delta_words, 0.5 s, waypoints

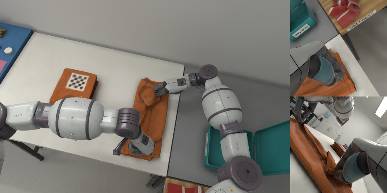R 136 937 525, -55 83 10, -81 -51 -27, 0, tips 19 48 154, 26 63 155, 6 63 154. L 20 944 245, -32 94 8, -92 -33 21, 0, tips 20 -52 153, 32 -59 154, 6 -62 156. Base. Camera 986, 6 88 47, 100 -7 0

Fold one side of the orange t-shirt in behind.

R right 4 down 3 near 1 tipaway 2 ccw 2 tipleft 1t505528489i503481492m501492496 L right 3 down 1 near 1 tipright 1t504476490i497515493m501511494
